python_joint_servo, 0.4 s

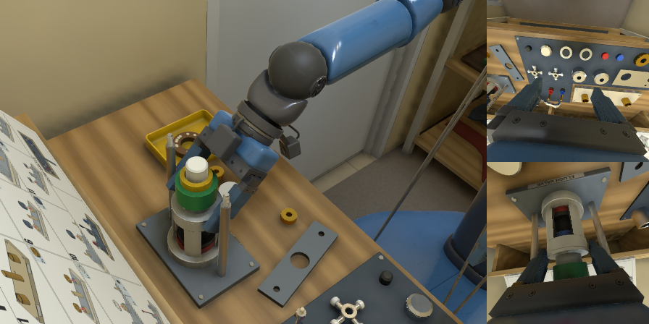R joints -11 17 77 -6 -49 8, 687 -110 112, 70 7 -71, -10 100 0, 77. L joints 1 0 123 0 -107 -1, 467 221 184, 28 0 -96, 0 100 0, 94. Torso joints 757. Base. Camera 916 297 703, -41 -54 -73, -84 54 6
right.servo_j([-0.200, 0.290, 1.352, -0.097, -0.861, 0.134])
right.gripper.move(0.077)
left.servo_j([0.017, 0.003, 2.139, 0.005, -1.863, -0.017])
left.gripper.move(0.094)
torso.move(0.757)
base.move(0.000, 0.000, 0.000)

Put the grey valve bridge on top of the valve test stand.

right.servo_j([-0.204, 0.241, 1.439, -0.098, -0.897, 0.135])
left.servo_j([0.016, 0.001, 2.143, 0.004, -1.864, -0.017])
